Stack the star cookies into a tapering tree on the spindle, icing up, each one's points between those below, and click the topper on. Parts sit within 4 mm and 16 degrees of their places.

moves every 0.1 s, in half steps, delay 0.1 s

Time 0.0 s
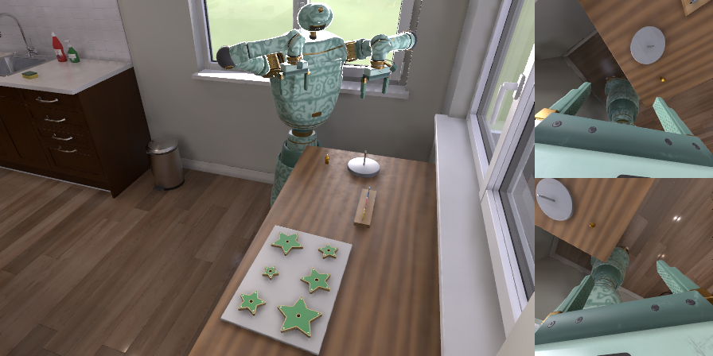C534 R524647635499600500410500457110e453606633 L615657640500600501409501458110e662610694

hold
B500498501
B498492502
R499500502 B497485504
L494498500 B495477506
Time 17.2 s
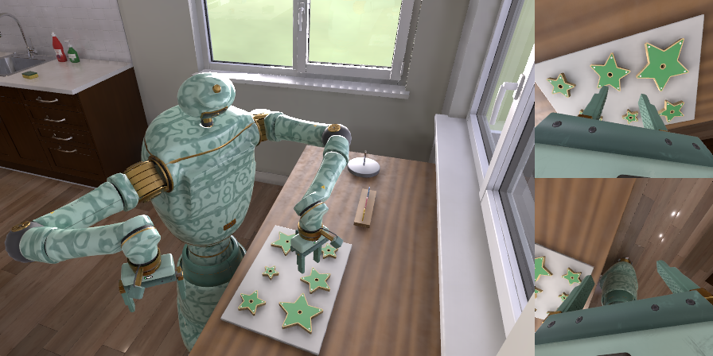C534 R429683387499600500404499471110e358642398 L525709436500600500423500436051e550635501

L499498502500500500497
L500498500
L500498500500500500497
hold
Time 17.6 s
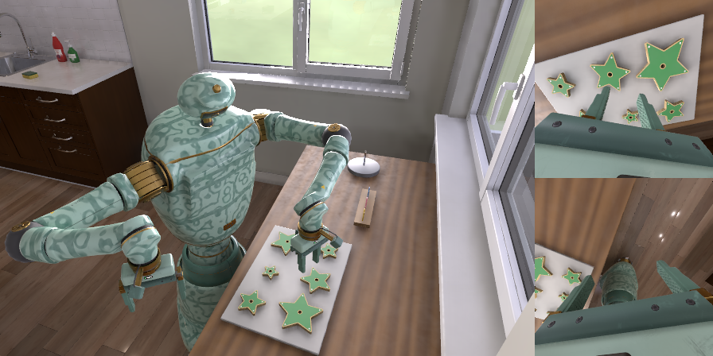C534 R429683387499600500404499471110e358642398 L525709436500600500423500436045e550635501

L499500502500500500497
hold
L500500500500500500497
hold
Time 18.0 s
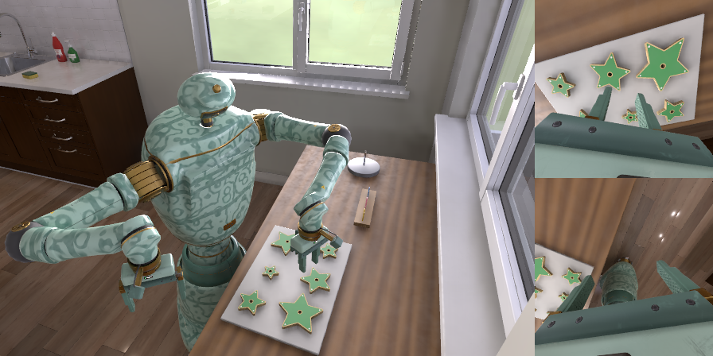C534 R429683387499600500404499471110e358642398 L525709436500600500423500436039e550635501

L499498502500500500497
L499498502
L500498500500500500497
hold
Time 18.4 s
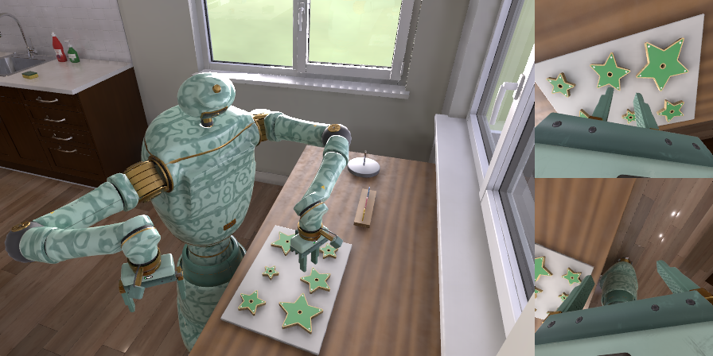C534 R429683387499600500404499471110e358642398 L525709436500600500423500436033e550635501

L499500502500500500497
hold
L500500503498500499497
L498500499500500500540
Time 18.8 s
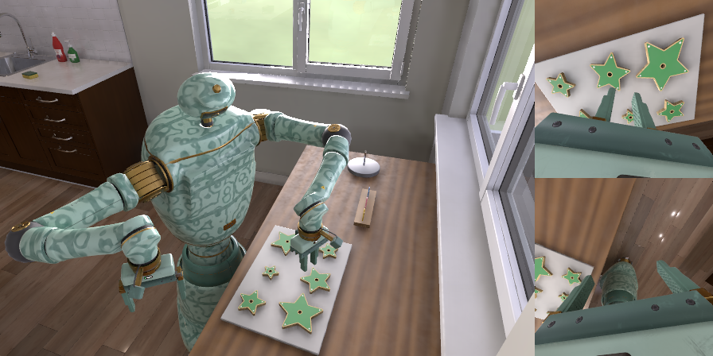C534 R429683387499600500404499471110e358642398 L525709436500600500423500436027e550635501

L495506491500504500540
L488516477500510500540
L478534455500518500516
L469546437500524500500
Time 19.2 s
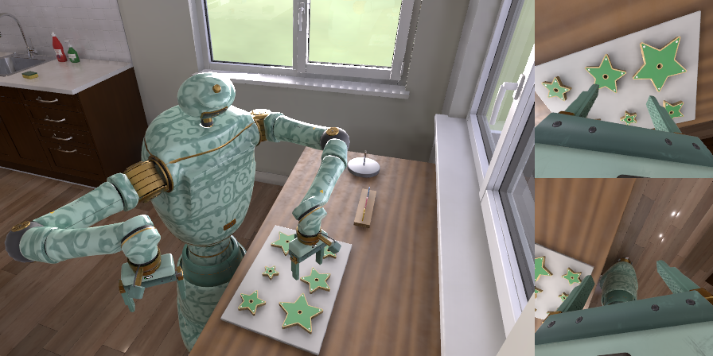C534 R429683387499600500404499471110e358642398 L523712433500600500420500440087e549637499

L465554429500528500500
L467550433498528499500
L474536453498522499500
L483522470498514499500
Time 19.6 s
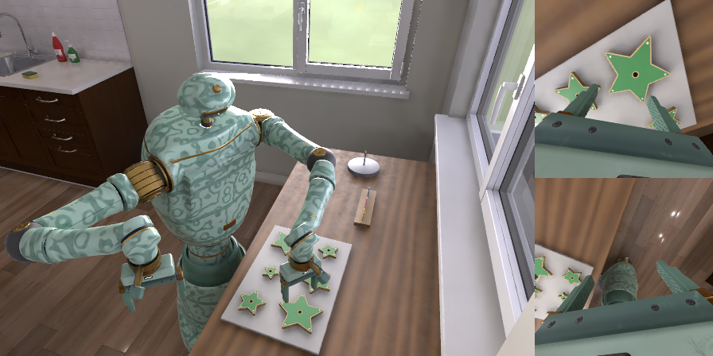C534 R429683387499600500404499471110e359642398 L516722419499600501410500456087e537648487

L493510486
hold
hold
hold
L498514499
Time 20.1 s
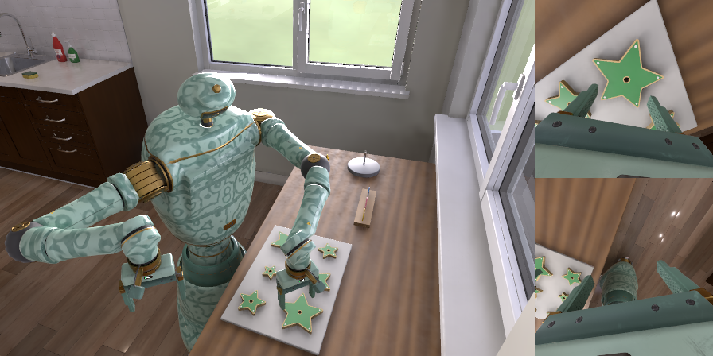C534 R429683387499600500404499471110e358642398 L515724416500600500409500460087e533651484

L497528497
L497532497
L500524500
L502518501
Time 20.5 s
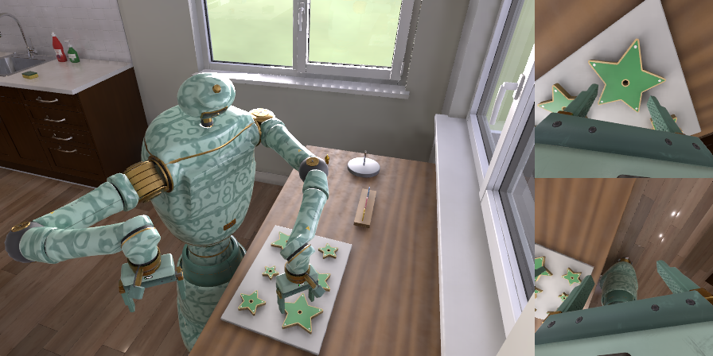C534 R428683387499600500404499471110e358642398 L514729415500600500409500460087e531655483

L500514500
L500510500
L499508502
hold
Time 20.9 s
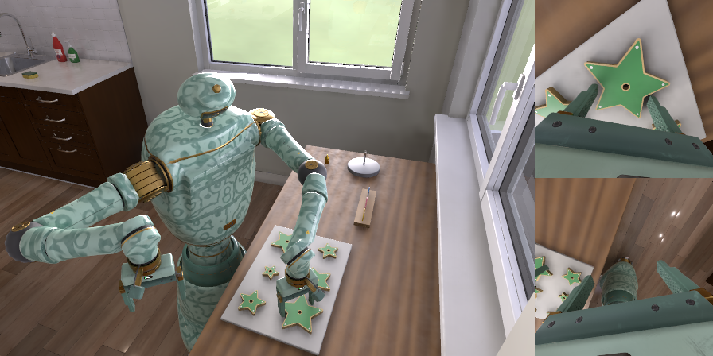C534 R429683387499600500404499471110e358642398 L515732415500600500409500460087e530657483

hold
hold
L500498500500502500497
hold
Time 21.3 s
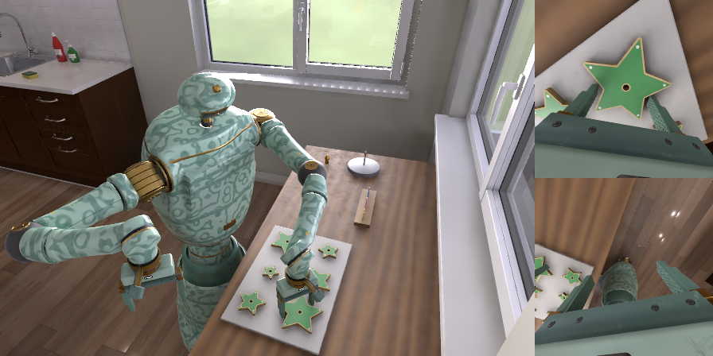C534 R428683387499600500404499471110e358642398 L515733416500600500408500460086e530657483

L499498502500500500497
hold
L500500500500500500497
L500500500
